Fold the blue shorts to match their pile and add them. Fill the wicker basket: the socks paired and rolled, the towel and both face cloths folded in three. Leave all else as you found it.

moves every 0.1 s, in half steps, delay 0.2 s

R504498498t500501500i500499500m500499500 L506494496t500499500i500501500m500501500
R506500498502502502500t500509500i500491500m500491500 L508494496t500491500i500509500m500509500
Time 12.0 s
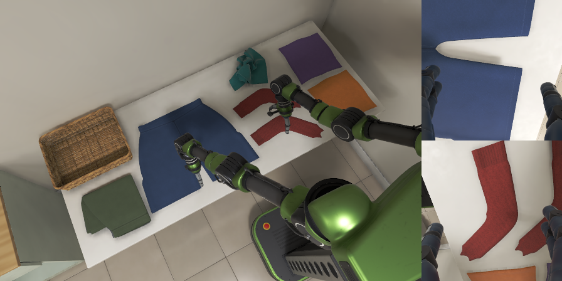C569 R577844413500600500458500591126t500425646i512574647m488574647e625760367 L470861351500600500542500409126t500575645i512426647m488426647e514752321

R512500501508508506500t500512500i500488500m500488500 L512494495500498500500t500488500i500512500m500512500
R520500501512514509500t500511499i500489499m500489499 L518494493500496500500t500489500i500511500m500511500
R526500501513518511500t500510499i500490499m500490499 L527494489t500489500i500511500m500511500
R532498502511522511500t500511500i500489500m500489500 L531492488500494500500t500489500i500511500m500511500
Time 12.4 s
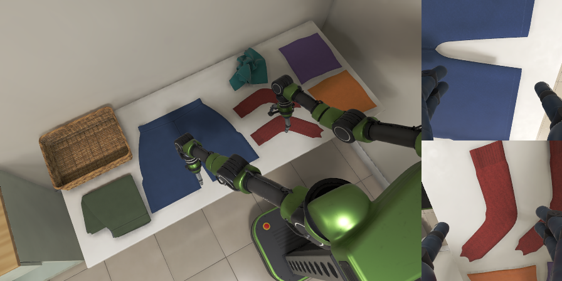C569 R578844413498600503461497592111t500435646i512563647m488563647e626762365 L471861351500600500542500409112t500565646i512436647m488436647e515754320

R538500504510526509500t500512500i500488500m500488500 L537492486500492500500t500489500i500511500m500511500
R544502506508530508500t500512500i500488500m500488500 L539494486502490502500t500489500i500511500m500511500
R548504509506532506500t500512500i500488500m500488500 L545496484504492504500t500489500i500511500m500511500
R553504511504536506500t500512500i500488500m500488500 L549496483510492509500t500489500i500511500m500511500
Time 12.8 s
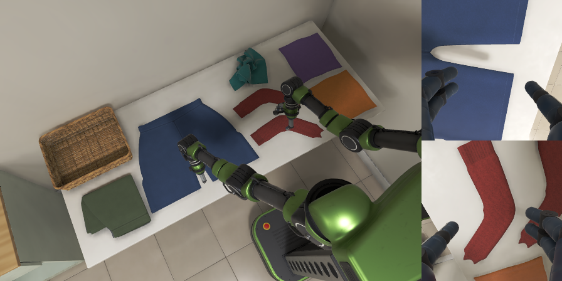C569 R583844414493599510474488596084t500449645i512550647m488550647e634769359 L476860349500600500546500411086t500552646i512449647m488449647e523763313

R559504513502540504500t500505500i500496500m500496500 L555494481517492515500t500499500i500500499m500500499
R563504514500542504500t500516498i500488499m500488499 L559492477521490517500t500491499i500507499m500507499
R565504512498544504500t500504500i500497500m500497500 L561492477519488515500t500496500i500504500m500504500
R565504512496542502500t500515497i500488498m500488498 L559492479515486511500t500495499i500505500m500505500
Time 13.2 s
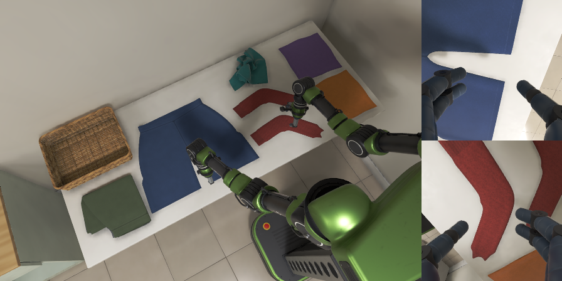C569 R593845417493599514497486599061t500460645i512539647m488539647e642774355 L484860347493600506550509414068t500543646i512458647m488458647e535774303

R563504516494542502500t500495501i500502501m500502501 L559494481514486509500t500491499i500507500m500507500
R561504515492540500500i500503501m500503501 L557494481512486505500t500481496i500514498m500514498
R561504515490538497500 L557494481510486503500t500501500i500501500m500501500
R561504515488536497500t500497500 L557494481508484502500i500496501m500496501
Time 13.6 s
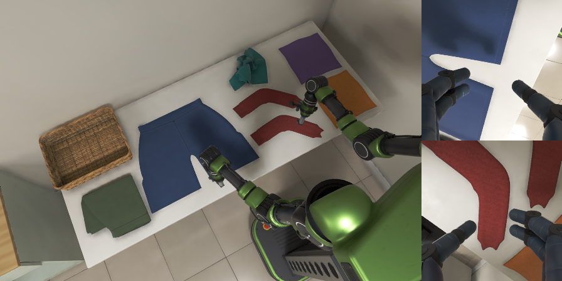C569 R604846419495599513523489597047t500468645i512532646m488532646e649776352 L494859344485598515556521420050t500533645i512466646m488466646e550781290

R561504515488534497500 L557494479508484500500t500511502i500493501m500493501
R563504516488534497500 L557494479508484500500
R563504514488534497500 L557494479506484498500
R563504514490536499500 L557494481504484498500
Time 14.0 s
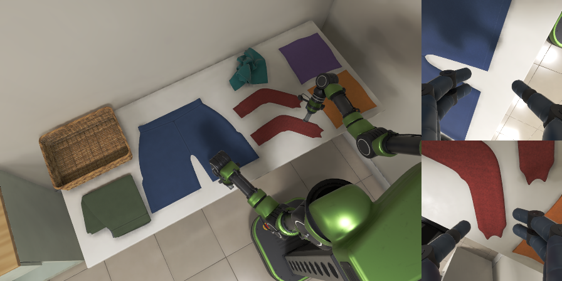C569 R615847422499600506544495590055t500463645i512535647m488535647e653776354 L504858340482597519563526427054t500536645i512465647m488465647e559783281

R561504513494538500500 L557494481504484496500
R563504514498538500500 L557494481504484494500
R563504514500540500500 L557494479504482494500
R563504514500540500500 L555494479502482494500
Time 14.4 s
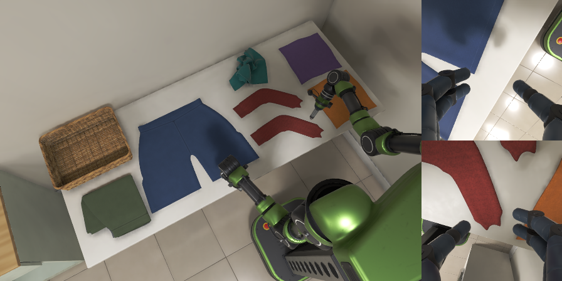C569 R626848425500600501563500578055t500463645i512535647m488535647e657776355 L514857337482596520571527435056t500537646i512464647m488464647e566784273

R561504513500540500500 L555494481500484494500
R561504513500540500500 L555494481500484492500
R561504513500542498500 L555494481498484492500
R561504513500542498500 L555494481498484492500
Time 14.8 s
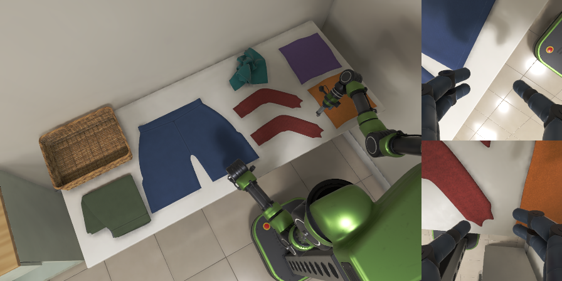C569 R637849427500600500580500560055t500463645i512535647m488535647e661777354 L524856334483597519578525443056t500537646i512464647m488464647e571783266

R561504511500540500500 L555494481499486490500
R561504511500540500500 L555494481499486490500
R563504514502540500500 L555494481497486490500
R561504513502542500500 L555494481495488490500
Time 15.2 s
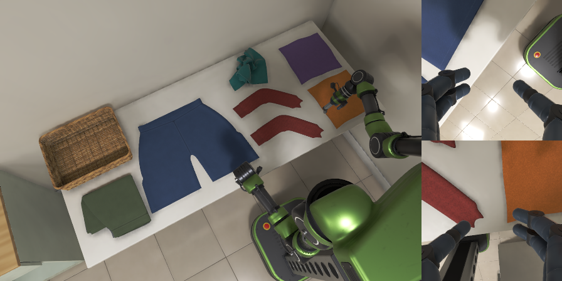C569 R648850430500600500593500538055t500463645i512535647m488535647e665778352 L534855331486598516585520451056t500537646i512464647m488464647e574782260

R561504513500542500500 L555494481493488490500
R559504513500540498500 L553496481491490489500
R555502513500536498500 L549496483491492489500
R549502511502532498500 L543496486491494489500
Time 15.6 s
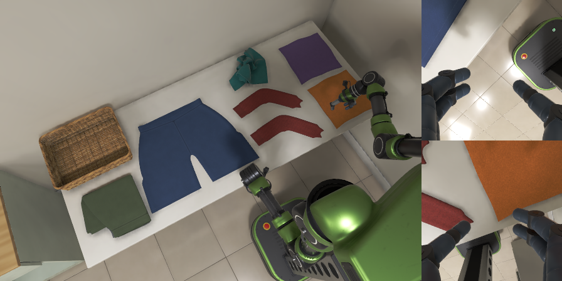C569 R659851433500600500599501513055t500463645i512535647m488535647e668778351 L544854328491599512589513457056t500537646i512464647m488464647e576781256

R544502508502528500500 L539496486490494491500
R538502506500524500500 L533496488490496491500
R532502506500522500500 L529496488492498494500
R526500503500518500500 L523498491492498494500
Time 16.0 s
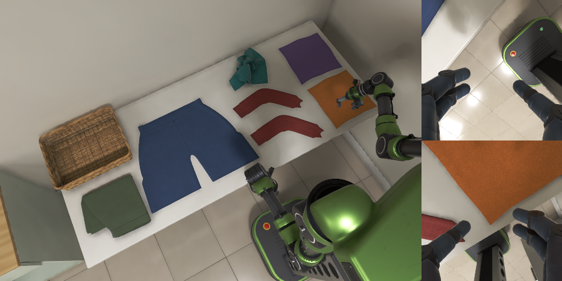C569 R668852435500600500600500493055t500463645i512535647m488535647e671779350 L552853325496600505591506460056t500537646i512464647m488464647e575781253

R520500503502514498500 L518498493
R514500501500508498500 L510498495
L506498496498500498500
R502498498500502500500
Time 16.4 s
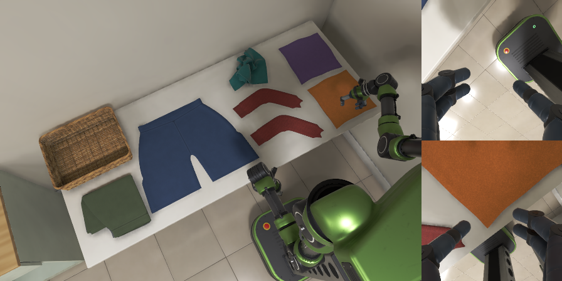C569 R672852436500600500598500482055t500463645i512535647m488535647e672778350 L556853324499600501592501461056t500537646i512464647m488464647e575781253

L500500498
hold
hold
R500498498
hold
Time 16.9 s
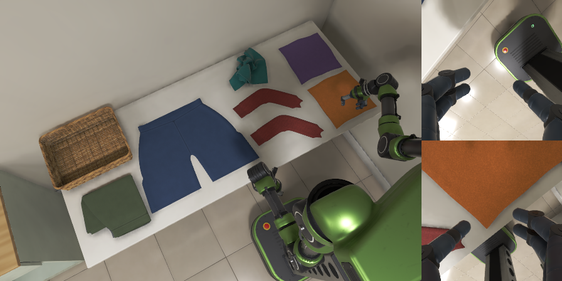C569 R673852436500600500598500481055t500463645i512535647m488535647e672778350 L557853324500600500592500461056t500537646i512464647m488464647e574781253

R500496496 L500498496
hold
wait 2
B501500501
B504502507
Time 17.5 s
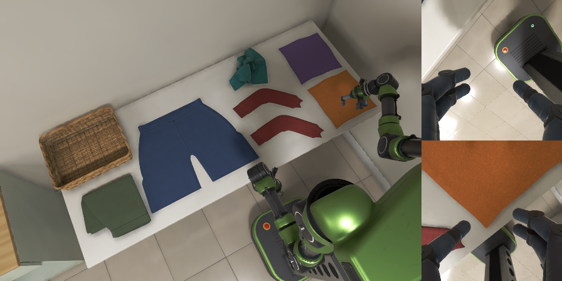C569 R673852436500600500598500481055t500463645i512535647m488535647e672779350 L557853324500600500592500461056t500537646i512464647m488464647e575781252

B509505517
B516508529
L494502500 B522512541
B527515551
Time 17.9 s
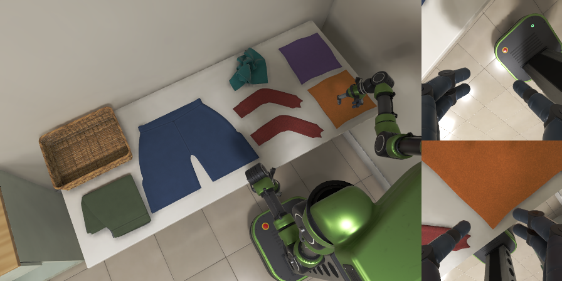C569 R666852439500600500599500485055t500463645i512535647m488535647e669778352 L554852323499600500593501464056t500537646i512464647m488464647e574781253

B532518559
B536520566
B538522572
B540523576
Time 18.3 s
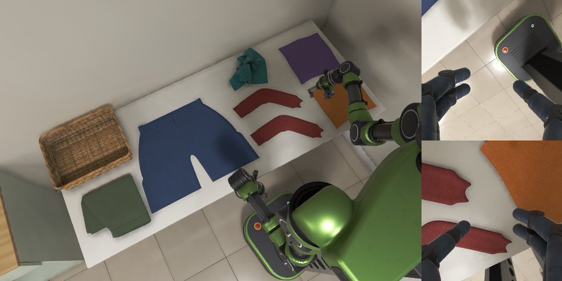C569 R627852452500600500600500501055t500463645i512535647m488535647e647779365 L535853319499600500598501479056t500537646i512464647m488464647e567781253

B541524578
B541524578
B540523576
B538522572
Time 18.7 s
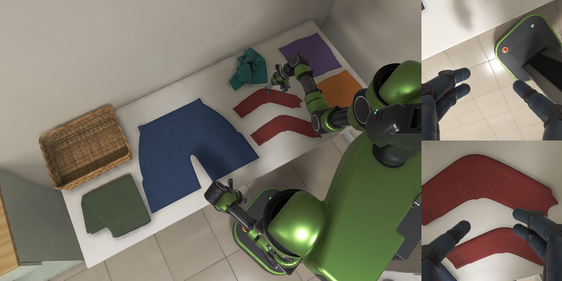C569 R571852459500600500597500523055t500463645i512535647m488535647e610779379 L511853309500600500600500502056t500537646i512464647m488464647e558781252

B535520567
B531518560
B527515551
B522511541
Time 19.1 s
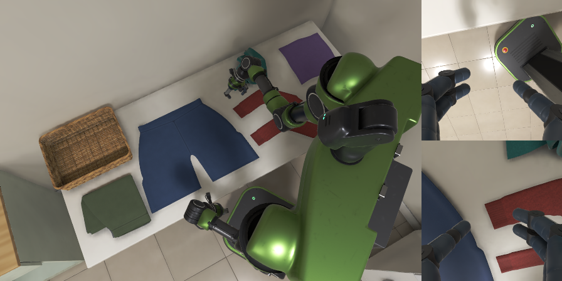C569 R518852454501600500590499543055t500463645i512535647m488535647e573779384 L491853294500600500597500523056t500537646i512464647m488464647e549781248

B516508530
B510505518
B504502507
hold
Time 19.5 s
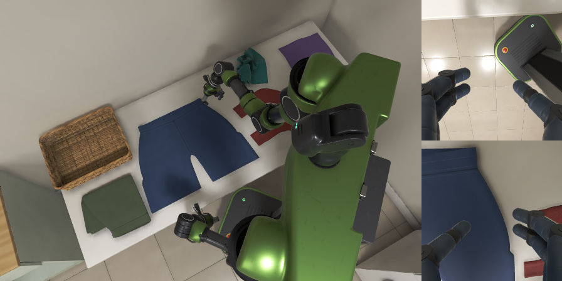C569 R491852446501600500585499553055t500463645i512535647m488535647e551779383 L482853285500600500594500534056t500537646i512464647m488464647e545781245

hold
hold
hold
hold
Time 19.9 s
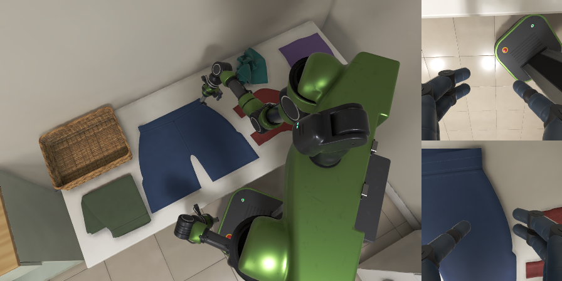C569 R490852446500600500584500554055t500463645i512535647m488535647e548779383 L483852284499600500594501535056t500537646i512464647m488464647e545781245

hold
hold
hold
hold
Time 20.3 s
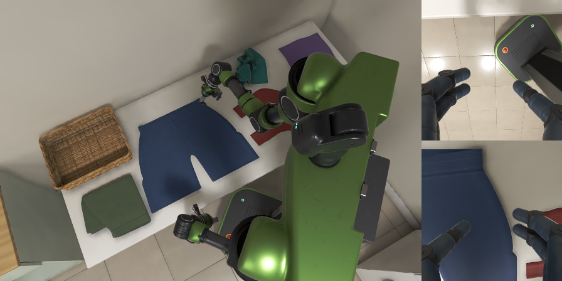C569 R490852446500600500584500554055t500463645i512535647m488535647e548778383 L482853285500600500594500535056t500537646i512464647m488464647e544781245

B504500500
B515501500
B528502501
B539503501
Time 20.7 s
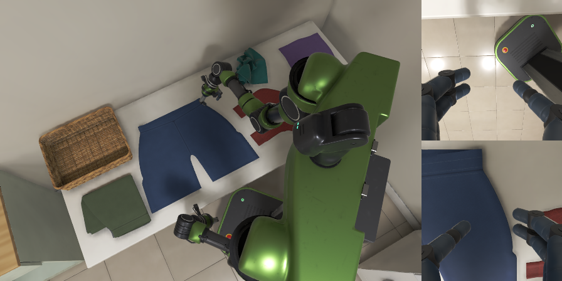C569 R489852446500600500584500554055t500463645i512535647m488535647e548779383 L482852285499600500594501535056t500537646i512464647m488464647e544781245

B544504501
B544504501
B537503501
B526502501
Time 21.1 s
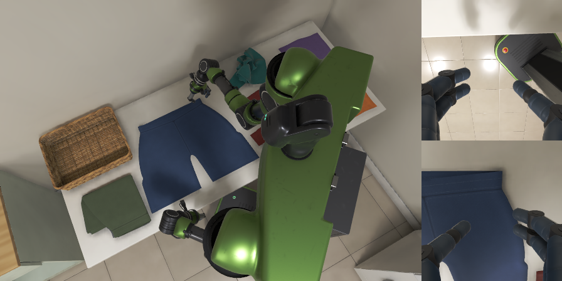C569 R472852451500600500584500554055t500463645i512535647m488535647e533778388 L465853290499600500594500535056t500537646i512464647m488464647e529781250

B511501500
hold
hold
hold
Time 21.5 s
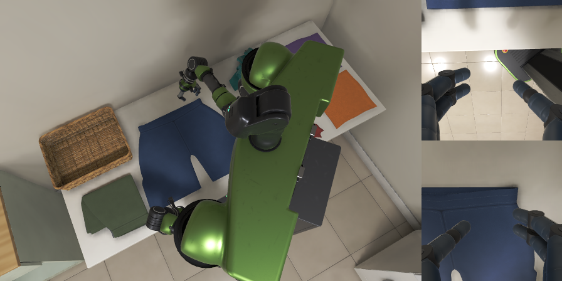C569 R462852454501600500584499554055t500463645i512535647m488535647e522779390 L456853292500600500594500535056t500537646i512464647m488464647e519781253

hold
hold
hold
hold
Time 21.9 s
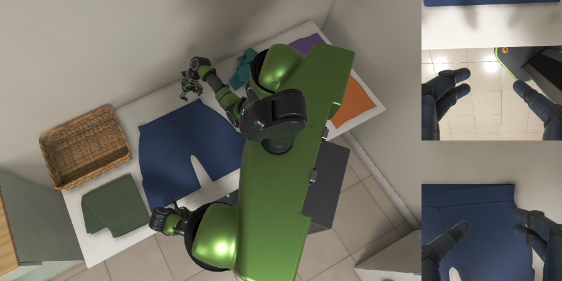C569 R464852453500600500584500554055t500463645i512535647m488535647e522778391 L457852292499600500594501535056t500537646i512464647m488464647e519781253

hold
hold
hold
hold
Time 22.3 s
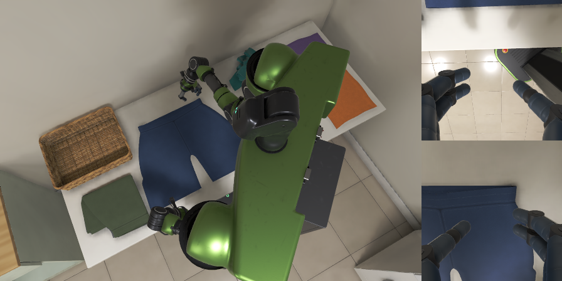C569 R463852454500600500584500554055t500463645i512535647m488535647e522779391 L456853292500600500594500535056t500537646i512464647m488464647e519781253

hold
R500508498e500508500 L500508498e500508500
R502522498e500524500 L502524498e500524500
R504540498e500540500 L504542498e500540500
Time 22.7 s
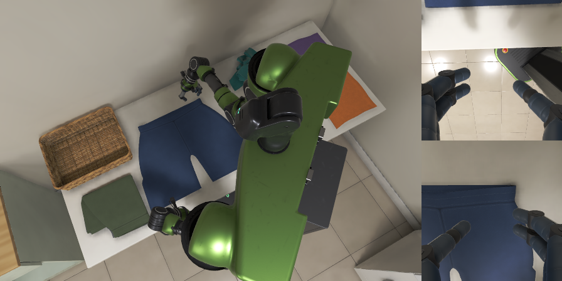C569 R463852454500600500584500554055t500463645i512535647m488535647e522778391 L457853292500600500594500535056t500537646i512464647m488464647e519781253

R502554498e498548502 L502556498e498550500
R502558498e498550502 L502558498e498552502
R500556498e498550502 L500556498e498552502
R500546498e500550500 L500548498e500550500
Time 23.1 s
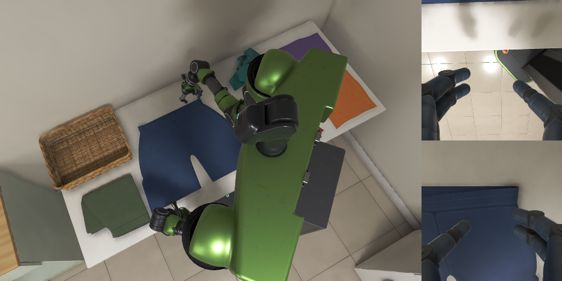C569 R464860454500600500584500554055t500463645i512535647m488535647e522784391 L457861292500600500594500535056t500537646i512464647m488464647e519787253

R500530498e500546498 L500532498e502544500
hold
hold
hold
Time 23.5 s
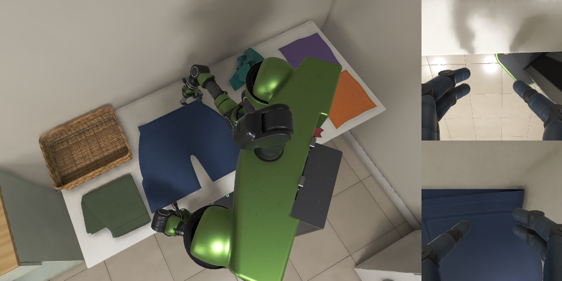C569 R463868454500600500584500554055t500463645i512535647m488535647e522793391 L457868292500600500594500535056t500537646i512464647m488464647e519795253

hold
hold
R502500500 L506500508
L513500521500498500500
R504502500 L522498537500496500500
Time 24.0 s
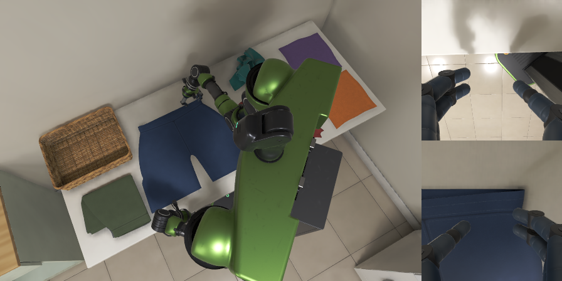C569 R464868454500600500584500554055t500463645i512535647m488535647e522794391 L457868292499600500594500535056t500537646i512464647m488464647e519797253

R504502500 L529498548500494500500
R506504502 L539498562500492500500
R506504502500502500500 L544498573502490500500
R506506504 L553498585502490500500
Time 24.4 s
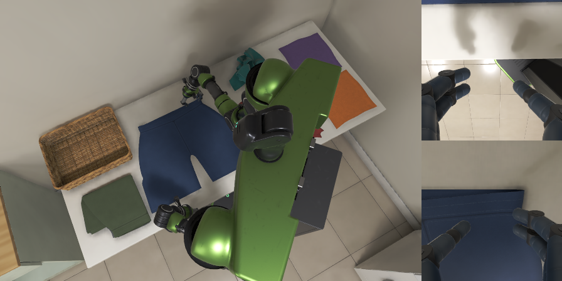C569 R464868454500600500584500554055t500463645i512535647m488535647e522794391 L460868298499600499593501537056t500537646i512464647m488464647e518797251

R506506504 L559498591502490498500
R508506504 L565498594502488498500
R508508502 L567498592502488498500
R508508502500502500500 L571498590502488498500
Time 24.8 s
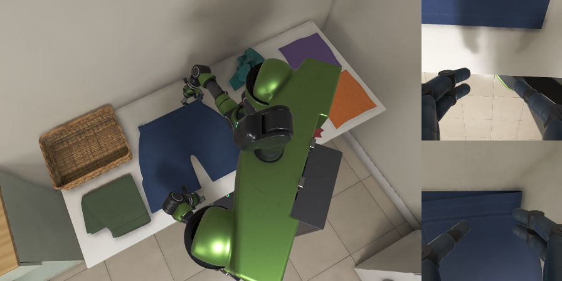C569 R465869455500600500585500553055t500463645i512535647m488535647e522794392 L468868312499600499591501542056t500537646i512464647m488464647e514797246

R508508502 L571498588502488498500
R508506502 L575498584502488498500
R508506502 L578500582504488500500
R508506504500502500500 L580500581
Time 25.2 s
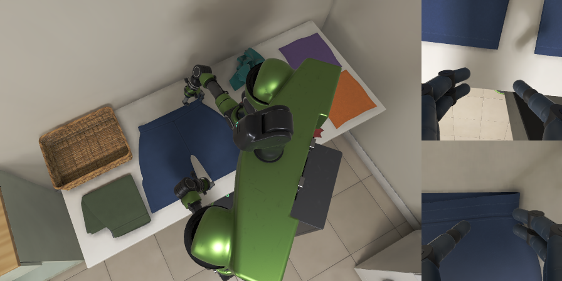C569 R466871456500600500585500553055t500463645i512535647m488535647e522794392 L480868329500600499587501549056t500537646i512464647m488464647e506798246

R508508504 L582500579502494498500
R508506504 L584502577
R508506502 L586506575
R506506502502502500500 L588508573
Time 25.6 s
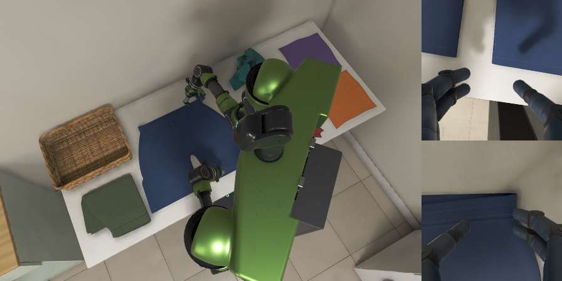C569 R467873457500600500585500552055t500463645i512535647m488535647e522794393 L494868343499600499584501554056t500537646i512464647m488464647e500799251

R506508502 L590510571502500500500
R508508502 L590512569
R508506502 L592514569
R508506504500502502500 L592516567
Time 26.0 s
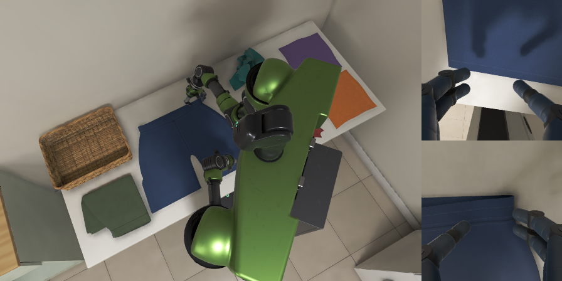C569 R468874458500600500586500551055t500463645i512535647m488535647e522793394 L510870357500600499584501554056t500537646i512464647m488464647e498800262

R506506504 L593516563
R506506504 L587518557
R506504502 L581518551
R506504500 L570520542
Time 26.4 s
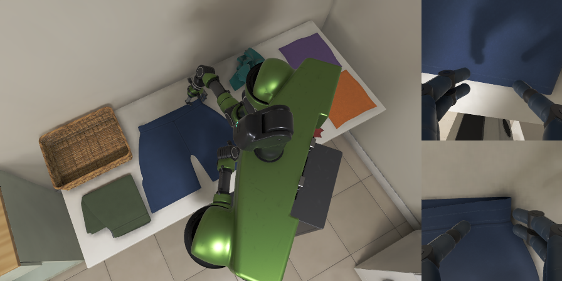C569 R469876459500600500586500550055t500463645i512535647m488535647e523793394 L526873369499600499584501554056t500537646i512464647m488464647e500798276

R506502500 L558518533
R504502500 L545514525
L535510518
R502500498 L522506509
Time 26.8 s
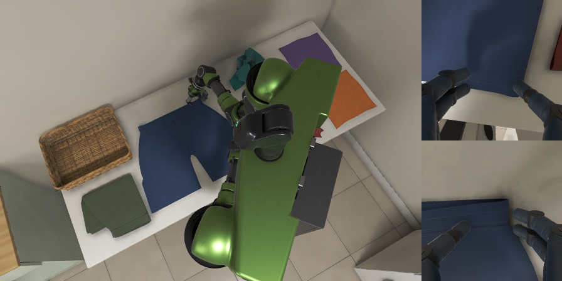C569 R470877459500600500586500550055t500463645i512535647m488535647e523793395 L539876377499600499584501554056t500537646i512464647m488464647e504796288

hold
hold
L500498498
hold
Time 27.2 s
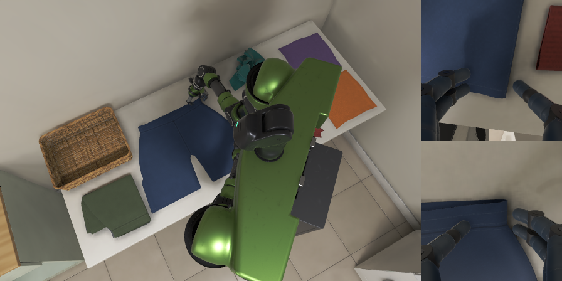C569 R470877460500600500586500550055t500463645i512535647m488535647e523793395 L544878380500600500584500554056t500537646i512464647m488464647e506794292

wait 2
R500502498 L500502498
R500506500 L502506498
R502510500 L502510498
R502514500500502500500 L502514498
R502516500 L502516498
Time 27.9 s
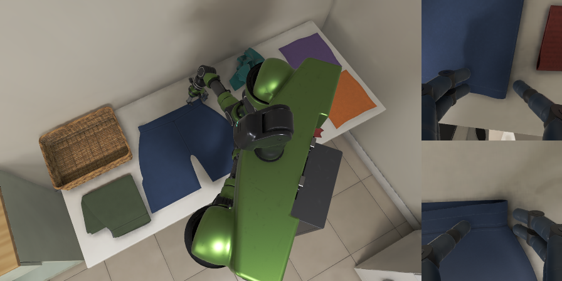C569 R470878460500600500586500550055t500463645i512535647m488535647e522793396 L544879380500600500584500554056t500537646i512464647m488464647e506794292

R502516500 L502516498
R502514500 L502512498
R500512500 L502510498
R500506500 L502506498
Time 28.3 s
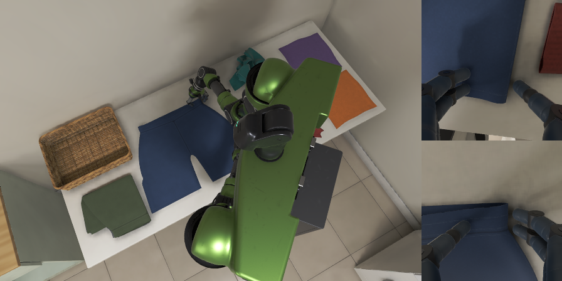C569 R471881460500600500587500550055t500463645i512535647m488535647e522792397 L544881380500600500584500554056t500537646i512464647m488464647e507794293

hold
hold
R500504498t500504501i500495500m500495500 L498504496t500496500i500504500m500504500
R498504498t500505501 Lt500495500i500505500m500505500
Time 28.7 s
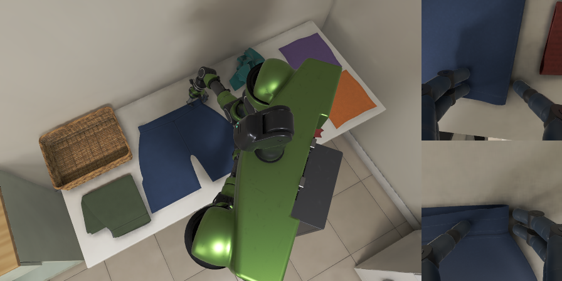C569 R470882460499600500587501550055t500463645i512535647m488535647e521791399 L544882380499600500584500554057t500537646i512463646m488463646e507793294

R496504496i500495500m500495500 L496504494t500495500
R496504496t500505500i500494500m500494500 L494504494t500495500i500505500m500505500
R496504496t500505500i500494500m500494500 L494504494t500495500i500505500m500505500
R496504496t500505500i500494500m500494500 L494504494t500495500
